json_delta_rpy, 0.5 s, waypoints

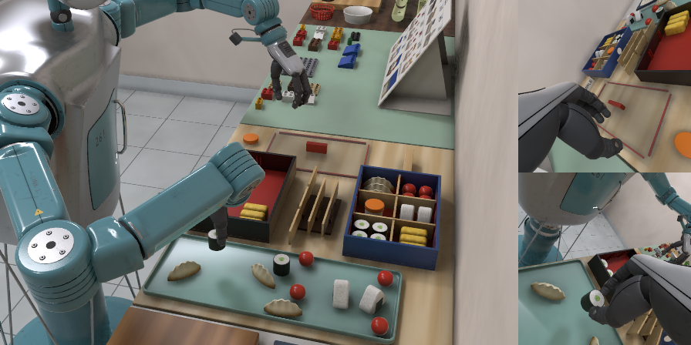R 419 -225 889, 0 0 -100, -28 96 0, 12, tips 15 27 124, 15 65 125, 6 44 69. L 529 259 912, 0 0 -100, -77 64 0, 40, tips 15 -20 124, 21 -74 125, 4 -74 125. Base. Camera 550 -1079 1590, -6 83 -55, 100 6 -1

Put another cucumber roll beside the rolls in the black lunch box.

{"right": {"position": {"x": -27.0, "y": 114.8, "z": 12.1}, "rotation": {"roll": -0.2, "pitch": 0.1, "yaw": -0.1}, "grip": 0.00, "thumb": {"thumb_x": 0.5, "thumb_y": 4.2, "thumb_z": -0.8}, "index": {"index_x": 0.4, "index_y": -4.2, "index_z": -0.9}, "middle": {"middle_x": -0.1, "middle_y": 0.0, "middle_z": -0.1}}, "left": {"position": {"x": 0.0, "y": 0.4, "z": 0.2}, "thumb": {"thumb_x": 0.1, "thumb_y": 1.0, "thumb_z": 0.1}, "index": {"index_x": 0.0, "index_y": 0.2, "index_z": 0.0}, "middle": {"middle_x": 0.0, "middle_y": 0.6, "middle_z": -0.1}}, "base": {"forward": -0.1, "left": -0.1, "turn_left": 0.0}}
